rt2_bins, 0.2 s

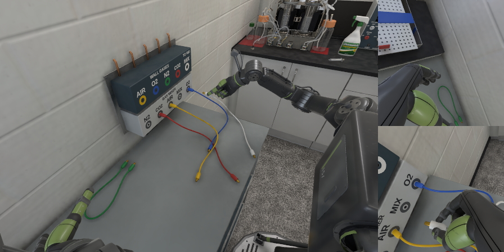R 559 -337 204, 68 57 -46, 29 -79 -54, 1, tips 15 36 123, 17 59 126, 6 45 63, -11 43 56, -22 42 51. L 533 359 342, 69 -62 -37, -37 -74 56, 96, tips 15 12 123, 21 -106 124, 4 -106 125, -13 -107 122, -28 -104 102. Base. Camera 252 381 694, 38 -64 -66, -88 -48 -4

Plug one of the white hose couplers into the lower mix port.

0 152 133 114 107 136 115 255 128 128 128 128 128 128 128 128 128 128 128 128 128 128 128 128 128 128 128 128 128 0 128 128 128 128 128 128 128 128 128 128 128 128 128 128 128 128 128 128
